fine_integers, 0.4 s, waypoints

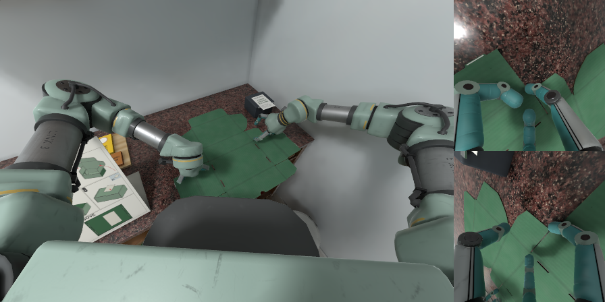R 621 -132 852, 33 42 -84, -75 -43 -51, 74, tips 0 -45 147, 40 21 146, -39 22 147. L 406 173 834, 32 21 -92, 78 50 38, 9, tips 0 0 146, 17 -10 108, -16 -9 108. Base. Head 3 54. Camera 99 4 1392, 59 3 -81, 5 -100 0
62071,-13178,85172,-22671,12328,-1199,7359,0,-4453,14676,3969,2078,14636,-3910,2239,14707,40647,17279,83399,13891,25586,5076,950,0,-28,14623,1672,-962,10806,-1617,-935,10815,0,0,0,539,9338

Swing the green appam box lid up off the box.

60966,-13840,84948,-22592,12478,-1059,7579,0,-4473,14678,3977,2811,14738,-3936,2267,14711,39838,16616,83186,13994,25586,5016,1114,0,-285,14502,1653,-906,10827,-1623,-937,10806,31,-8,-1,539,9336
